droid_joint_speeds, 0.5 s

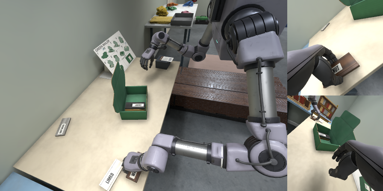R joints 4 14 118 52 -88 -43, 451 -201 134, 8 15 -99, 49 86 17, 31, tips 14 24 124, 23 70 125, 5 70 125, -13 71 121, -33 70 110. L joints -21 46 102 46 -40 -4, 385 470 17, 0 0 -100, -98 21 0, 50, tips 15 -14 124, 23 -79 126, 5 -79 125, -14 -78 122, -33 -73 110. Torso joints 494. Base. Camera 249 703 714, 20 -70 -68, -98 -21 -7

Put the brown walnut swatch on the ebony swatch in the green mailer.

[0.00, 0.01, 0.00, 0.00, 0.00, 0.00, 0.68, 0.000, 0.000, 0.000, 0.000, 0.000, 0.000, 0.000, 0.000, 0.000, 0.000, 0.000, 0.000, 0.000, 0.000, 0.000, -0.11, 0.19, 0.16, -0.02, 0.03, 0.24, 0.63, -0.001, 0.002, 0.000, 0.000, 0.000, 0.000, 0.000, 0.000, 0.000, 0.000, 0.000, 0.000, 0.000, 0.000, 0.000, 0.000, 0.000, 0.000, 0.000]
